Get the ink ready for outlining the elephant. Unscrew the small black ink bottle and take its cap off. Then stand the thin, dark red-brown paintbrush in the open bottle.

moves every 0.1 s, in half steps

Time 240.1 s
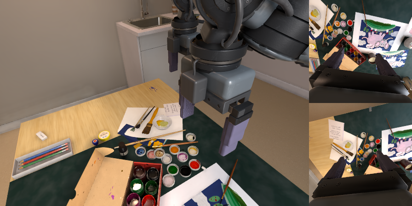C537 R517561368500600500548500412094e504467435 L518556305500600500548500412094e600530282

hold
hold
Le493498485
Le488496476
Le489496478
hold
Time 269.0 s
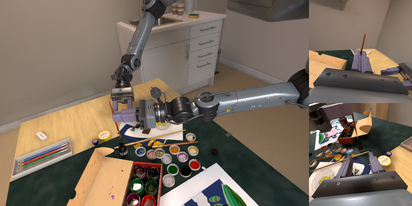C537 R459609379505539408400500495049e497523478 L460584352400501494494501600004e604566349

hold
hold
hold
L495510497499500496500
L488522495498500492500e488506487
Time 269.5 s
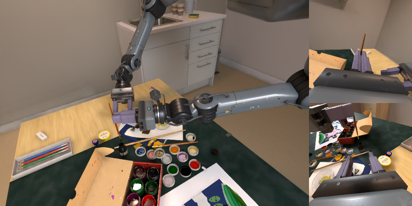C537 R459609379505539408400500494049e497523478 L459585352400501494494500600004e603566349

L486528496498498488500e484506488
L487530498501498483500e485504500
L487534500502500480500e485502507
L485534500500500481500
L487532498499500484500
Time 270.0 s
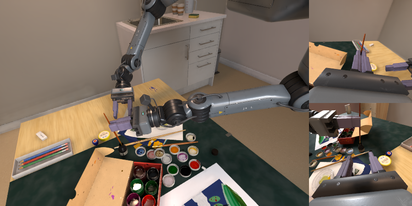C537 R459609379505539408400500494049e497523478 L455594351401516494494501600004e598567348

L489528499502500485500e484506490
L496524499
L499516498499500496531
L502508499
L501502502500500500500
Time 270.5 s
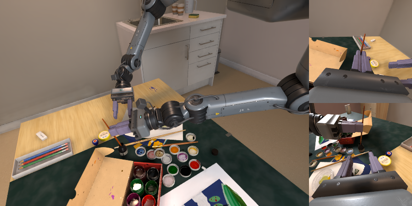C537 R459609379505539408400500494049e497523478 L454599351403523494494501600004e596568347

hold
hold
hold
hold
hold
L516492499
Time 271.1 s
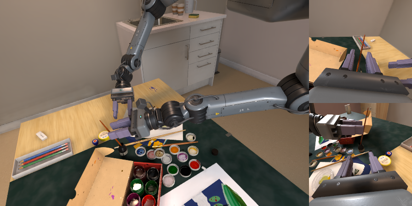C537 R459609379505539408400500494049e497523478 L454599351403523494494501600035e596568347

L538482501503500501500
L559472502
L568464504
L558468503
L539478503e539486492
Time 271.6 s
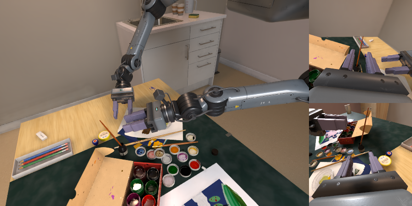C537 R459609379505539408400500494049e497523478 L469592352403523494494500600035e611564348

L517488501e520494491
Le506498498
hold
hold
hold
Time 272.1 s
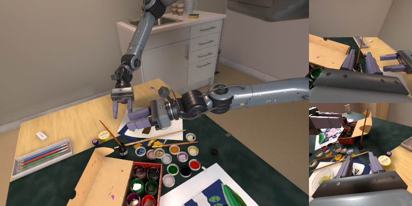C537 R459609379505539408400500494049e497523478 L471591352403522494494500600035e613563347

hold
hold
hold
hold
hold
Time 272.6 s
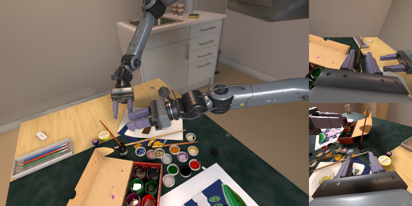C537 R459609379505539408400500494049e497523478 L471591352403522494494500600035e613563347

done
